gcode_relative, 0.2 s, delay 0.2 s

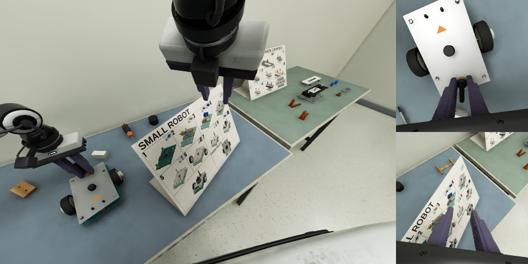R 417 -116 1202, 50 -28 -82, -50 -87 0, 38. L 464 345 913, 0 0 -100, -31 95 0, 21. Base. Camera 149 -16 1368, 68 -14 -72, -20 -98 0

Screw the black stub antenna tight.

T2 G91 G1 X0.2 Y-0.4 Z-0.2 A0.0 B0.0 C-11.7 S15.0
